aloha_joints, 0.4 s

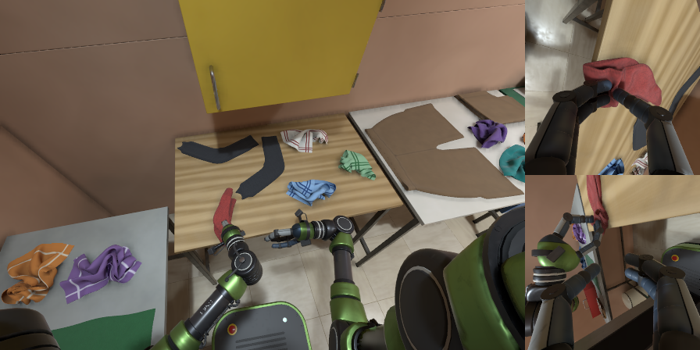R joints 19 -11 89 99 -108 81, 367 -86 843, 5 88 -47, -2 -47 -88, 34, tips 0 -26 145, 12 25 147, -12 25 146. L joints -50 -15 106 -71 -71 -98, 430 67 813, 50 18 -85, 80 28 53, 2, tips 0 9 143, 12 -10 145, -12 -10 145. Torso joints 626. Base. Head -9 54. Camera 103 -11 1622, 57 -9 -81, -15 -99 0
[-0.869, -0.267, 1.853, -1.238, -1.232, -1.705, 0.01, 0.000, 0.009, 0.143, 0.012, -0.010, 0.145, -0.012, -0.010, 0.145, 0.335, -0.196, 1.560, 1.726, -1.887, 1.416, 0.27, 0.000, -0.026, 0.145, 0.012, 0.025, 0.147, -0.012, 0.025, 0.146, 0.626, 0.000, 0.000, 0.000, -0.152, 0.951]

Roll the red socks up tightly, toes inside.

[-0.800, -0.251, 1.901, -1.052, -1.218, -1.850, 0.00, 0.000, -0.017, 0.127, 0.012, 0.011, 0.134, -0.012, 0.011, 0.134, 0.335, -0.196, 1.560, 1.726, -1.887, 1.416, 0.27, 0.000, -0.026, 0.145, 0.012, 0.025, 0.147, -0.012, 0.026, 0.146, 0.626, 0.000, 0.000, 0.000, -0.152, 0.949]
